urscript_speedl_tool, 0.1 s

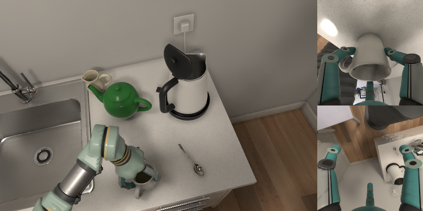R 347 321 99, 0 100 0, -84 0 54, 142, tips 0 -82 147, 71 41 147, -71 41 147. L -97 728 194, 28 96 -8, -13 12 98, 72, tips 0 44 146, 39 -22 146, -36 -21 146. Camera 790, -6 85 52, 100 7 0

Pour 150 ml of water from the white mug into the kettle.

speedl(in_tool([0.000, 0.000, 0.000, 0.00, 0.00, 0.00]), a=5) # right
rq_move(0) # right
set_thumb([0.000, 0.000, 0.000]) # right
set_index([0.000, 0.000, 0.000]) # right
set_middle([0.000, 0.000, 0.000]) # right
speedl(in_tool([-0.070, -0.010, -0.042, 0.00, 0.00, 0.00]), a=5) # left
rq_move(152) # left
set_thumb([0.000, 0.000, 0.000]) # left
set_index([0.000, 0.000, 0.000]) # left
set_middle([0.000, 0.000, 0.000]) # left
